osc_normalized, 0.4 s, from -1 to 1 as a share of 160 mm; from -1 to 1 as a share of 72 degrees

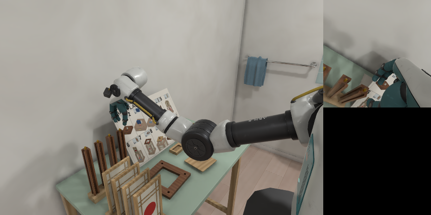R 685 -246 293, -1 0 -100, 97 -24 -1, 36, tips 15 22 124, 24 73 125, 6 73 125, -10 40 66, -22 39 60. Base. Camera 123 332 714, 48 -77 -43, -86 -51 -4

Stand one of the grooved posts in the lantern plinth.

[0.020, 0.037, -0.035, 0.001, -0.004, 0.035, 0.24, 0.000, 0.000, 0.000, 0.000, 0.000, 0.000, 0.000, 0.000, 0.000, 0.000, 0.000, 0.000, 0.000, 0.000, 0.000, 0.000, 0.000, 0.000]
